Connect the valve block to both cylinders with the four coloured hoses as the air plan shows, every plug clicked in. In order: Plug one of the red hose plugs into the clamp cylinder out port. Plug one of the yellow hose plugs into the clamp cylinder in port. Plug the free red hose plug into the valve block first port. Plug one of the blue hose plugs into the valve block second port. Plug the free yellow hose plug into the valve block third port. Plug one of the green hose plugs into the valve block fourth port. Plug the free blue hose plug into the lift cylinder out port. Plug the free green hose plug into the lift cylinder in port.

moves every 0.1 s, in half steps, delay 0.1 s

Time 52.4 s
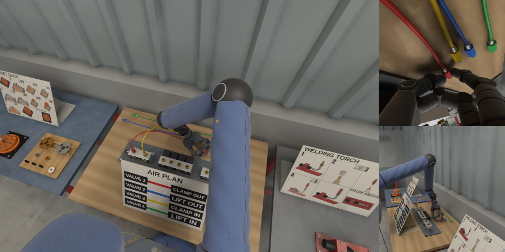C557 R514762372553582479580460544000t500499668i515528678m485475619e526610343

hold
R496472499502500501500
R494440501503500503500
R485406508508496515500
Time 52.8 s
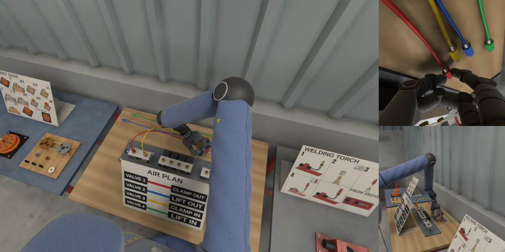C557 R514758372552583480580460544000t500499668i515528678m485475619e527609343

R475388516515494527500
R466378522519492537500e608402427
R459384526521490544500e623420420
R447394527522488550500e635444417
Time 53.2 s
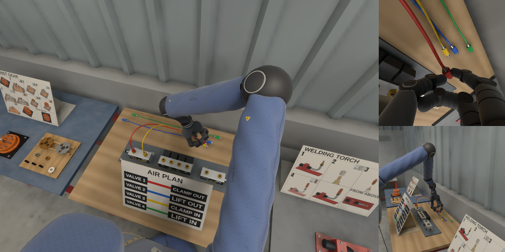C557 R508736376535593492585472545000t500500668i515528678m485476619e542589331

R439406522522488552500
R426424509521488557500
R413440496522486561500
R408464482523486562500
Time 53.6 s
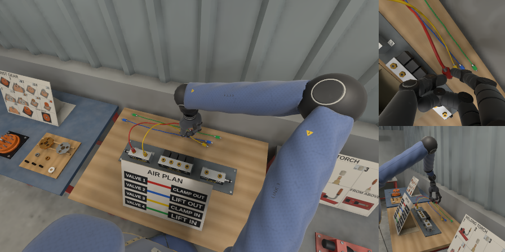C557 R493718380498600509586497550000t500500668i515528678m485476619e570581315

R403482471523486564500
R403500453522486567500e641624453
R404514438520486567500e631644455
R419528424518486561500
